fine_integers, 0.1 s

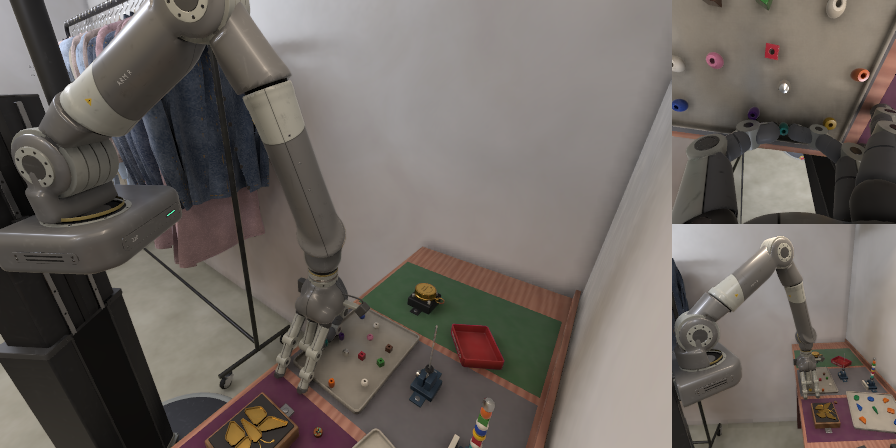R 528 -19 890, 0 0 -100, -51 -86 0, 9, tips 0 -18 158, 30 115 165, 0 15 160, -30 114 165. Base. Camera 588 -534 1431, -6 90 -42, 100 6 0
52831,-1853,89019,30304,-8218,-16,910,0,-1758,15772,3034,11477,16506,0,1482,16024,-3034,11351,16543,0,0,0

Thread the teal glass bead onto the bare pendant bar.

52839,-1850,89607,30303,-8218,-15,547,0,-1666,15687,3034,11416,16550,0,1244,15936,-3034,11347,16530,-13,0,-1
